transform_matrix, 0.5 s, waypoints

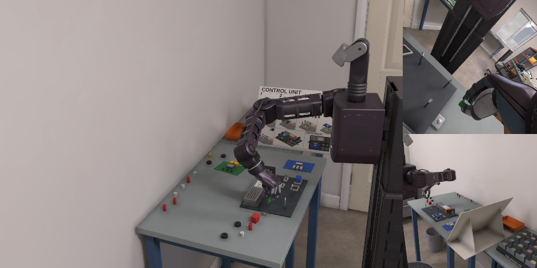R 337 128 93, 1 0 -100, -98 19 -1, 4, tips 13 30 104, 19 48 106, 6 46 106, -8 34 50, -18 33 46. Base. Camera 268 1549 992, 20 -89 -41, -98 -20 -5
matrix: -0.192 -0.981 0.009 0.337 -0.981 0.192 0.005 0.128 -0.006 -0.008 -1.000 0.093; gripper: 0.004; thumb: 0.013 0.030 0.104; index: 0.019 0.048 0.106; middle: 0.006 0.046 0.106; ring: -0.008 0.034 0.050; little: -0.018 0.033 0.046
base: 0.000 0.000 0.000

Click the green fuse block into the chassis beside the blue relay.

matrix: -0.182 -0.983 -0.001 0.314 -0.983 0.182 0.000 -0.009 0.000 0.000 -1.000 0.103; gripper: 0.001; thumb: 0.014 0.038 0.102; index: 0.019 0.044 0.104; middle: 0.005 0.043 0.104; ring: -0.008 0.035 0.049; little: -0.018 0.034 0.044
